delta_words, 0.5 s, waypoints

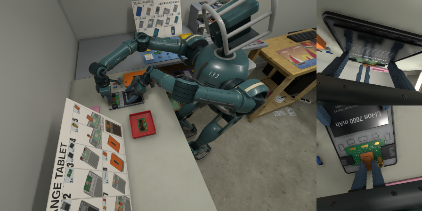R -287 638 546, 1 100 0, 26 0 -97, 13. L -184 642 574, -72 66 -20, 26 0 -97, 86. Base. Camera 1516, -1 79 61, 100 1 0

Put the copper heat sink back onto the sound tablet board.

R left 1 down 11 tipaway 0 close 13 L right 1 down 8 tipright 1 B500500500
